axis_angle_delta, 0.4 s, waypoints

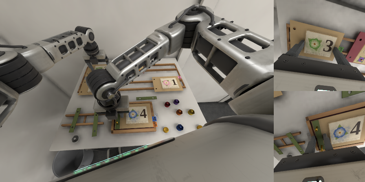R 268 17 822, 0 0 -100, -24 -97 0, 26. L 608 66 809, 8 -2 -100, -24 -97 0, 97. Base. Head -17 55. Camera 109 -21 1204, 55 -17 -82, -29 -96 0

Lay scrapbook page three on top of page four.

right position: 0.2 -1.5 3.1; rotation: 0.41 0.88 0.22 0.3
left position: 0.0 0.1 0.9; rotation: -0.45 0.35 0.82 0.1; gripper: 8.6
base: -0.1 0.0 0.0
